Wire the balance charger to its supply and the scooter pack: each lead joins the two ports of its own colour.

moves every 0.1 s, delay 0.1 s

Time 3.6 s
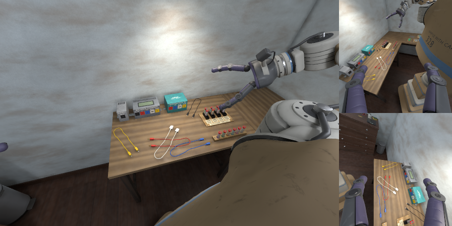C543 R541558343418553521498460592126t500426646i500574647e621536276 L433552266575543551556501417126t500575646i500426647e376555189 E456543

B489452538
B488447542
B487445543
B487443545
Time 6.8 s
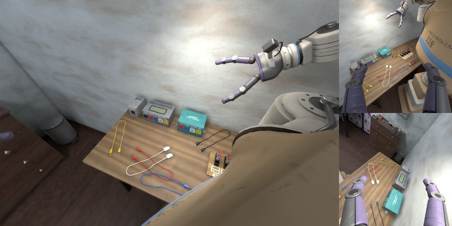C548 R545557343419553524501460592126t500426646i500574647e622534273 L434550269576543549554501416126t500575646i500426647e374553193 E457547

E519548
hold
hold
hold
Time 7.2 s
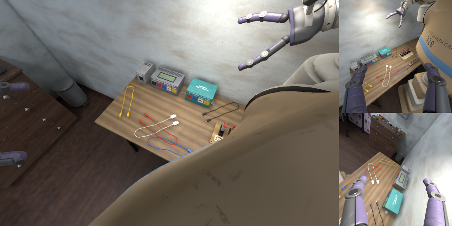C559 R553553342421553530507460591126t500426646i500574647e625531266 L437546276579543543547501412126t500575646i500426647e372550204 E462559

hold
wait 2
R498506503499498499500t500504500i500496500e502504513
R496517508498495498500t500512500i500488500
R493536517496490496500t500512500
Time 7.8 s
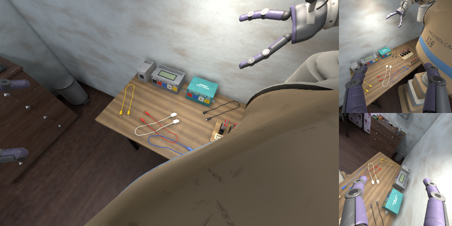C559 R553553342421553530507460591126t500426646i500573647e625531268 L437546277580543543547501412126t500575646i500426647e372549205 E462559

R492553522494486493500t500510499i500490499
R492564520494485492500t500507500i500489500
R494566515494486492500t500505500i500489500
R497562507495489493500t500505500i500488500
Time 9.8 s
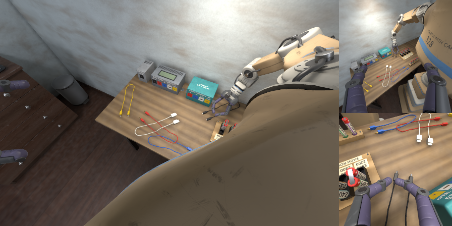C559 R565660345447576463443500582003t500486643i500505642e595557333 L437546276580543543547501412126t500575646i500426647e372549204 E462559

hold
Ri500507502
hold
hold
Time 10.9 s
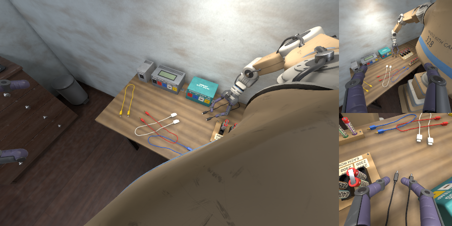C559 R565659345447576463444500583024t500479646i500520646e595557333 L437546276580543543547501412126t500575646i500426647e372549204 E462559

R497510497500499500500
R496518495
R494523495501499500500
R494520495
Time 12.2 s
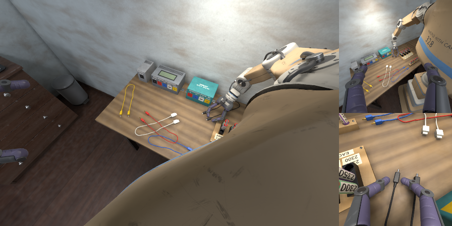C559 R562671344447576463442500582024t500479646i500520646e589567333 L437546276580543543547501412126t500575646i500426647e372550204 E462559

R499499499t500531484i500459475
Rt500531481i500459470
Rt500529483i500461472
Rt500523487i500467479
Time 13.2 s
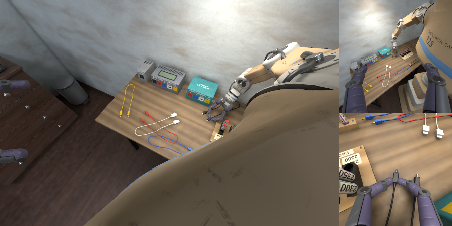C559 R562671343447577463442500582007t500487644i500511644e589567333 L437546276580543543547501412126t500575646i500426647e372549204 E462559

R495473497500501500500
R491464495500503500500e520465500
R485460489499509501500t500516492i500476487
R477463483499516502500t500520490i500471483
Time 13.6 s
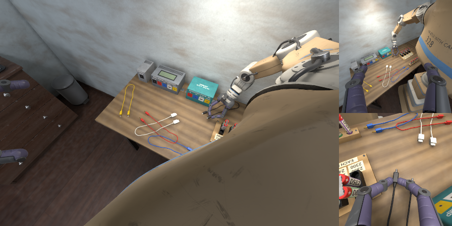C559 R560661343447577464444500583007t500487644i500511644e596556333 L437546276580543543547501412126t500575646i500426647e372549204 E462559

R469470477499523503500t500524487i500466478
R462476472499528504500t500527484i500462473
R462481472499529504500t500530480i500458467
R466484475499527504500t500533477i500455462
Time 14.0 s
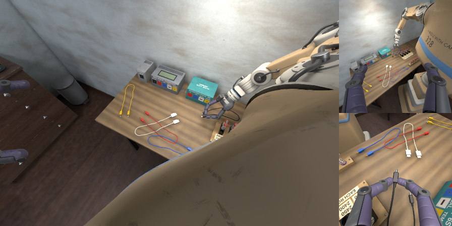C559 R547649335437575481471499596006t500488644i500511643e607544326 L437546276580543543547501412126t500575646i500426647e372550204 E462559

R475489482499520504500
R485493488500513503500
R493496494t500530480i500457466
R498498497500502500500t500526485i500462473
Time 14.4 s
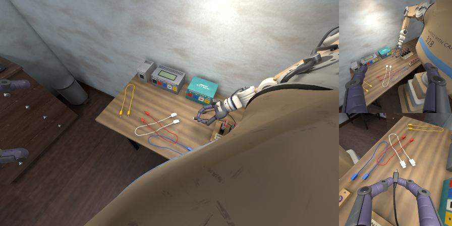C559 R537644328431572501501500600006t500488643i500511643e610543324 L437546276580543543547501412126t500575646i500426647e372549204 E462559

Rt500521489i500468480
Rt500515493i500475487
Rt500513494i500479489
hold
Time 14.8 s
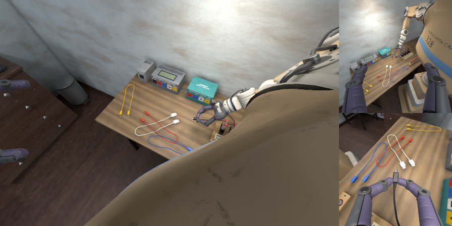C559 R536644328431572502503500600006t500488644i500511644e610543323 L437546276580543543547501412126t500575646i500426647e372549204 E462559

hold
hold
B502501500
B506503500
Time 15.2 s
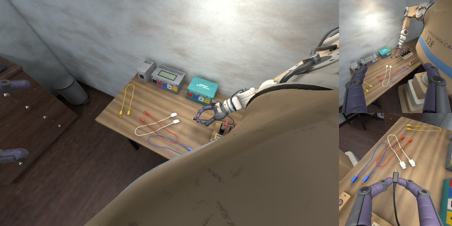C559 R536644328431572502503500600007t500487644i500511644e610543323 L437546276580543543547501412126t500575646i500426647e372549204 E462559

B513506500
B520509500
B527513500
B533516500
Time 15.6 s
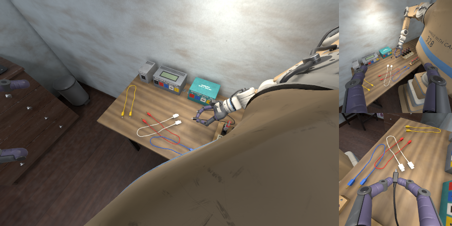C559 R535644328431572502503500600007t500487644i500511644e608543324 L437546277579543543547501412126t500575646i500426647e371549205 E462559

B538518500
B542520500
B546522500
B547522500
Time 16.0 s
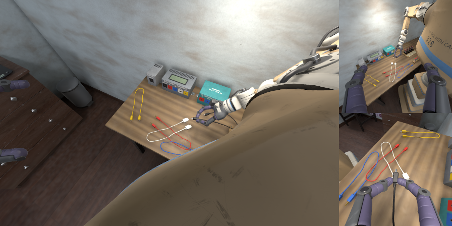C559 R535644328431572502503500600007t500487644i500511644e609543324 L437546277579543543547501412126t500575646i500426647e371549205 E462559

B548522500
B547522500
B546522500
B544521501
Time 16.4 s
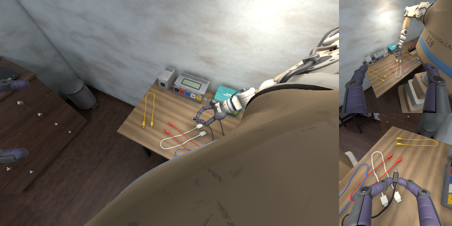C559 R536644328431572502503500600007t500487644i500511644e610543323 L437546276580543543547501412126t500575646i500426647e372549204 E462559

B539518501
B534516500
B529514500
B522511500
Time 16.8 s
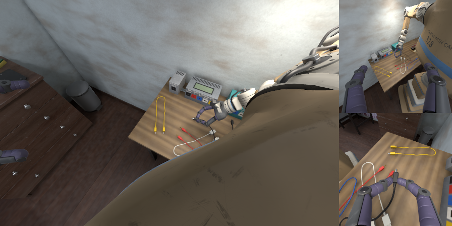C559 R536644327431572502503500600007t500487644i500511644e610543323 L437546276580543543547501412126t500575646i500426647e373550204 E462559

B515507500
B508503500
hold
hold
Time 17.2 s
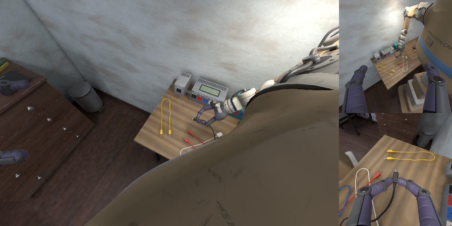C559 R537644327431572502503500600007t500487644i500511644e611542323 L438546276580543543547501412126t500575646i500426647e373550204 E462559

hold
hold
R498498500500501500500
R496492503500505500500
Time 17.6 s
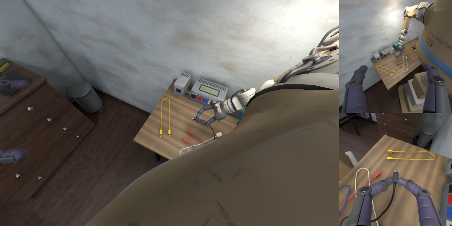C559 R536644328431572502503500600007t500487644i500511644e609543324 L437546276579543543547501412126t500575646i500426647e372550204 E462559

R492484507500511500500
R483473516501521500500
R475464523500531500500
R470465529500539500500
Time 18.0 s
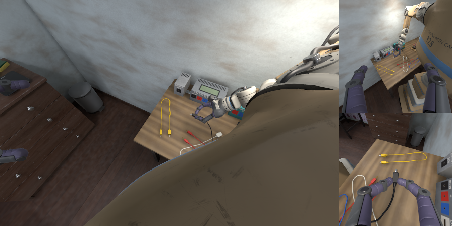C559 R532638332432572514520500598007t500487644i500511644e610540322 L437546276580543543547501412126t500575646i500426647e372549204 E462559

R469472532500543500500
R473490531500543499500t500518491i500473485
R476507530500542499500t500522488i500468480
R479521529500541499500t500525485i500464475
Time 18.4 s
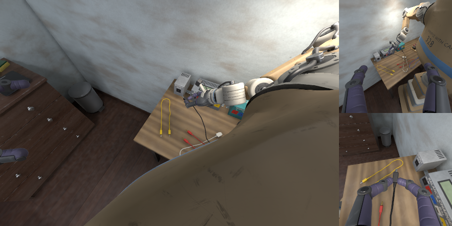C559 R522628344447572544565500576007t500487644i500511644e605549328 L437546276580543543547501412126t500575646i500426647e372549205 E462559

R481528528499540499500t500529482i500460470
R481530526499539499500t500532479i500457465e435561501
R481530528499538499500t500533477i500455461
R482532530499537499500t500534477i500454461
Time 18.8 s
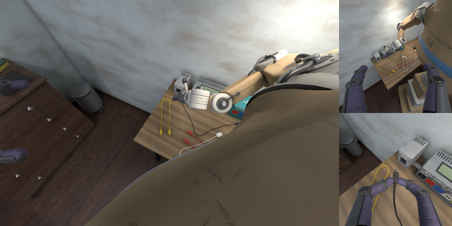C559 R514639359485574565598501521006t500488643i500510644e581575333 L437546276579543543547501412126t500575646i500426647e372549204 E462559

R486536533499536500500
R493536532499529500500
R500535529499521499500
R504526520500512499500
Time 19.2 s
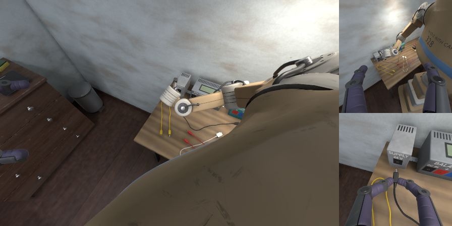C559 R509653372517576563596501473005t500488643i500511643e559594321 L437547276580543543547501412126t500575646i500426647e373550204 E462559

R505516510
R504507505e492505492
R503502501500500500500t500532480i500455464
R501500499500500500500t500527484i500460471
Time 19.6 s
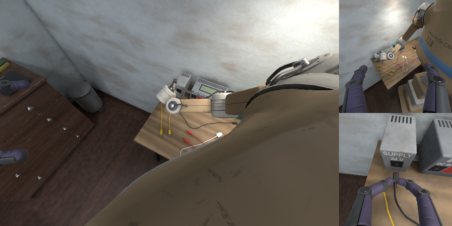C559 R510661378525576560593500462005t500488643i500511643e550599315 L437546276580543543547501412126t500575646i500426647e373550204 E462559

Rt500522489i500466479
Rt500516493i500473486
Rt500514494i500477488
Rt500515493
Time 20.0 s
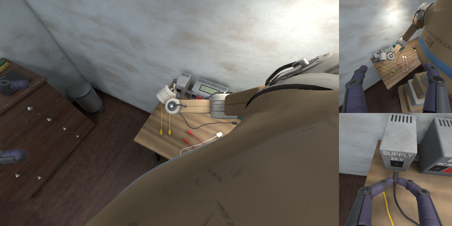C559 R510661378525576560593500462006t500487644i500510644e550599315 L437546276580543543547501412126t500575646i500426647e373550204 E462559

hold
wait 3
R502498500
hold
hold
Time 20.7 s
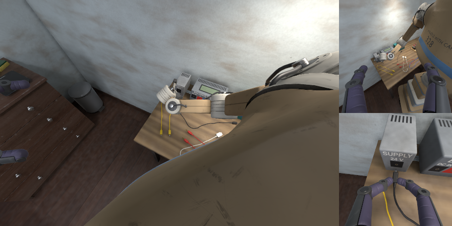C559 R510661379525576560593500462007t500487644i500510644e550599315 L437546276580543543547501412126t500575646i500426647e373550204 E462559

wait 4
R501497502500501500500
R502496505500502500500
R503496505
R502497503
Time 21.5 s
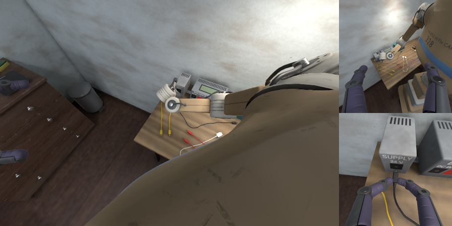C559 R511660380526576560592499460007t500487644i500510644e549599315 L437546276580543543547501412126t500575646i500426647e373550204 E462559

R503498503
R503499505
R505499507
R506498508t500518492i500474486
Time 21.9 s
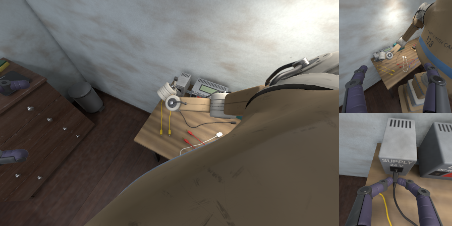C559 R511660382526576560592499461007t500487644i500510644e549599315 L437546276580543543547501412126t500575646i500426647e373550204 E462559

R507499510t500522488i500469481
R507499511t500526486i500465477
R507500510t500529482i500461471
R506499509t500532479i500457466
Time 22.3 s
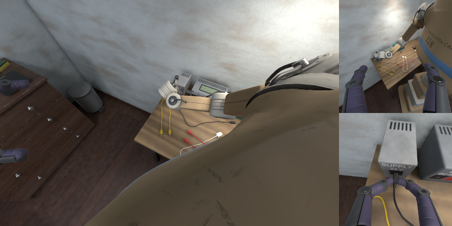C559 R513660385526576559592499461006t500488644i500510643e550599316 L437546276580543543547501412126t500575646i500426647e373550205 E462559

Rt500535476i500454462
hold
R506499508501501501500
hold
hold
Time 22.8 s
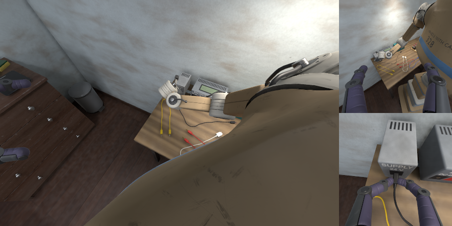C559 R513660385526577559592499461005t500488643i500510643e550599316 L437546277580543543547501412126t500575646i500426647e373549206 E462559

hold
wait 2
R504499503
R502499499t500527484i500462474
R502499499t500510496i500485494
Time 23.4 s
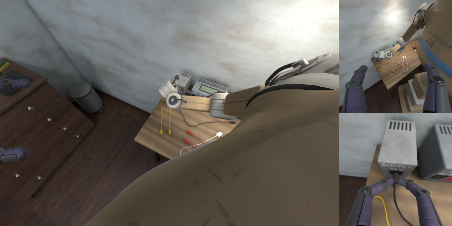C559 R513660384526576559592500461005t500488643i500510643e550599316 L438546277580543543547501412126t500575646i500426647e373549206 E462559

Rt500499500i500500501
hold
hold
Rt500502499i500499499
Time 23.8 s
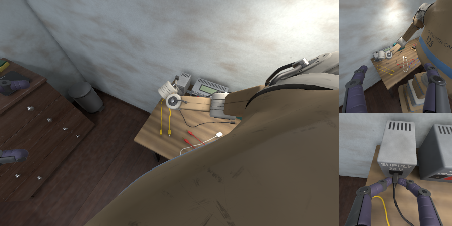C559 R512660384526576560592500460010t500485644i500512645e550599315 L437546276580543543547501412126t500575646i500426647e373550204 E462559

Ri500498499
R501497499t500503499
R499487495500499500500i500497499
R497474491500497500500t500497499i500504499
R497456485500491500500t500492501i500509501
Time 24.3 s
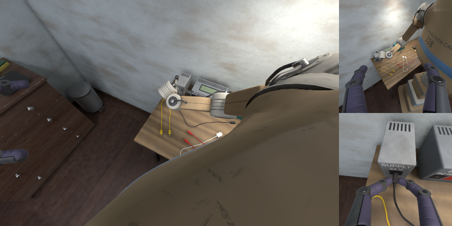C559 R512658383525576560592500461009t500486644i500512644e551599316 L437546276580543543547501412126t500575646i500426647e373550204 E462559

R498443481500483500500t500491502i500511502
R501440479499476500500t500494502i500508502e546468530
R504444481499474500500t500497501e545475516
R504456485499478500500t500498501i500503501e532486504
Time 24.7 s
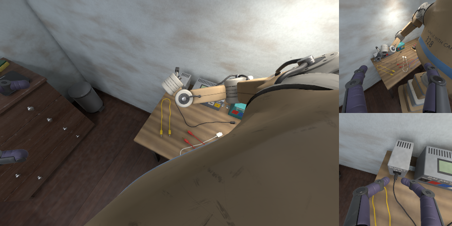C559 R511638376511576564598501482026t500478645i500521645e565588328 L437546276580543543547501412126t500575646i500426647e373550204 E462559

R502471491500486500500e517495498
R500485495500493499500
hold
hold
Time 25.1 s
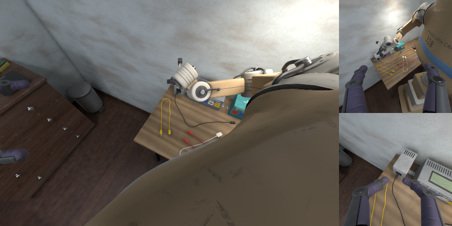C559 R511625372497577564600500505031t500476646i500524646e575584329 L437546276580543543547501412126t500575646i500426647e372550204 E462559

R500498499
hold
B500500497
B500499491
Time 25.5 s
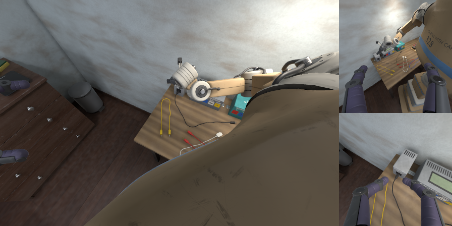C559 R511625372497577564600500505031t500476646i500524646e575584329 L437546276580543543547501412126t500575646i500426647e372550204 E462559

B499497484
B498496478
B497495472
B497494466
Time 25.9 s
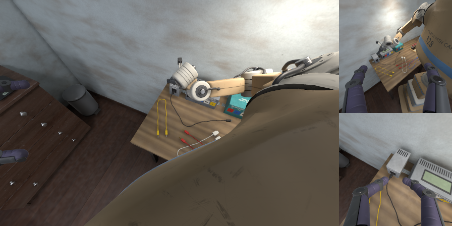C559 R511625372497577564600500505031t500476646i500524646e574584330 L437546276580543543547501412126t500575646i500426647e373550203 E462559

B497493459
B496493454
B495492448
B495491442
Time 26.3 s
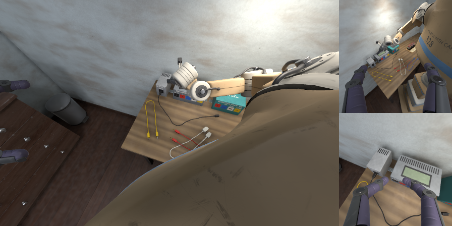C559 R511625372497577564600500505031t500476646i500524646e575584329 L437547276580543543547501412126t500575646i500426647e373550204 E462559

B495490438
B494489434
B494488429
B494488426
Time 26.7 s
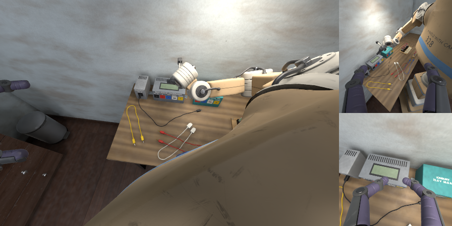C559 R511625372497577564600500505031t500476646i500524646e572584330 L437547276580543543547501412126t500575646i500426647e373550201 E462559

B493487422
B492487419
B492487417
B493487417
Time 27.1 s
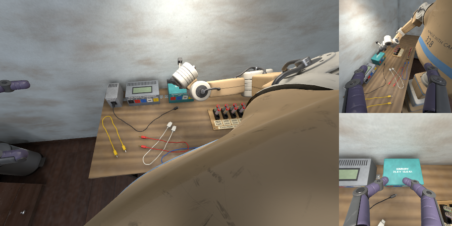C559 R511625372497577564600500505031t500476646i500524646e571584331 L437546276580543543547501412126t500575646i500426647e373550200 E462559

B492486414
B492486412
B492486412
B492486411
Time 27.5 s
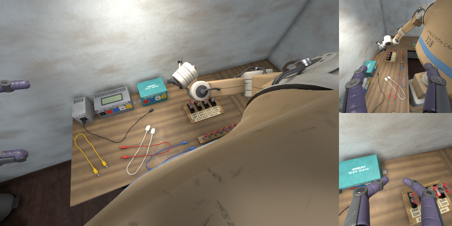C559 R511625372497577564600500505031t500476646i500524646e571584331 L437546276580543543547501412126t500575646i500426647e373550200 E462559

B492485411
B492486415
B492486415
B492487417
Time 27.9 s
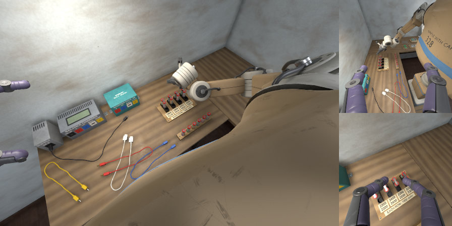C559 R511625372497577564600500505031t500476646i500524646e571584331 L437546276580543542547501412126t500575646i500426647e372550199 E462559

B493487421
B493488423
B493488426
B494489429
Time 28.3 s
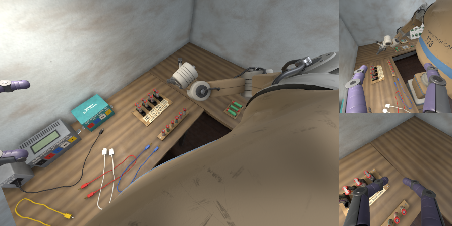C559 R511625372497577564600500505031t500476646i500524646e571584331 L437546276580543543547501412126t500575646i500426647e372550200 E462559

B495489434
B495490439
B495491443
B495492448
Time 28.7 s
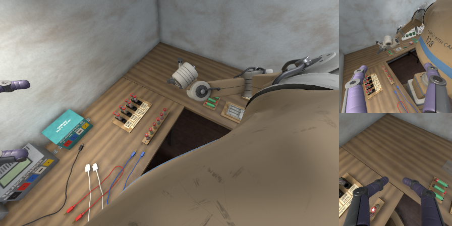C559 R511625372497577564600500505031t500476646i500524646e572584330 L437546276580543543547501412126t500575646i500426647e372550201 E462559

B496492454
B497493461
B497494466
B497496472
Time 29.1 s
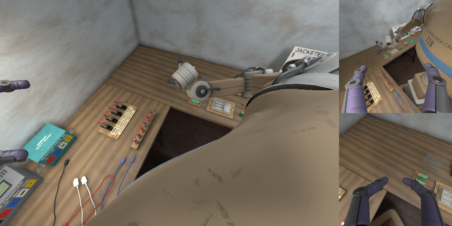C559 R511625372497577564600500505031t500476646i500524646e573584330 L437546276580543543547501412126t500575646i500426647e372550202 E462559

B498497479
B499498485
B500499492
hold
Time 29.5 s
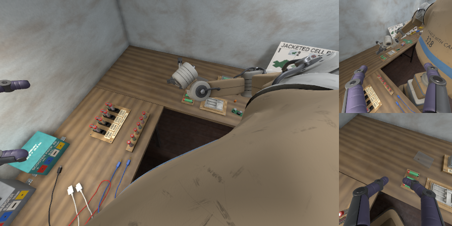C559 R511625372497577564600500505031t500476646i500524646e574584329 L437546276580543543547501412126t500575646i500426647e372550204 E462559

hold
hold
hold
hold
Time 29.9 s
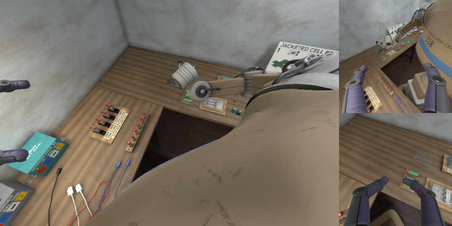C559 R511625372497577564600500505031t500476646i500524646e575584329 L437546276580543543547501412126t500575646i500426647e372550204 E462559

hold
E501500
E512500
E535500
E566500
E597500
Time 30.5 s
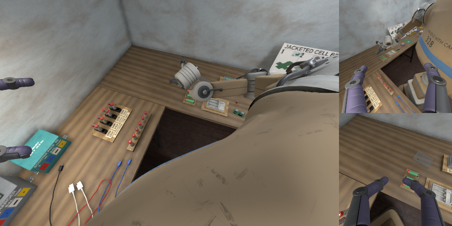C559 R517625371500577564600500501031t500476646i500524646e579584326 L439546279581543539543501410126t500575646i500426647e371550210 E465559

E625500
E647500
E659500
E663500
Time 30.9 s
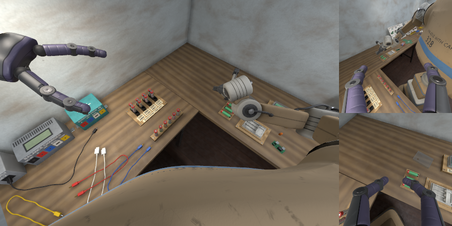C559 R577625349529577557590500456031t500476646i500524646e612584280 L466546301590543498498501400126t500575646i500426647e374550270 E491559

E657500
E643500
E620500
E591500
